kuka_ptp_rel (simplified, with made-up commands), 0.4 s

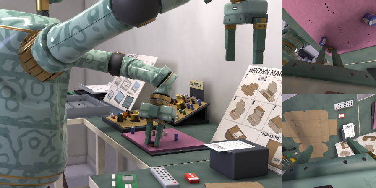R joints 139 58 -109 78 -126 138 147, 508 -426 322, 0 0 -100, 0 100 0, 110. L joints 89 17 -93 93 124 -90 -29, 426 -15 30, -26 -23 -94, 77 -63 -6, 22. Torso joints 265. Base. Camera 26 -1262 374, 28 95 -14, 96 -28 0

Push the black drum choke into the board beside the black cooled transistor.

R: PTP_REL {A1 0.06, A2 0.03, A3 0.01, A4 0.11, A5 -0.02, A6 0.05, A7 0.04}
L: PTP_REL {A1 -0.04, A2 -0.17, A3 -0.02, A4 -0.19, A5 0.03, A6 -0.02, A7 0.00}
L: GRIP(0.4)
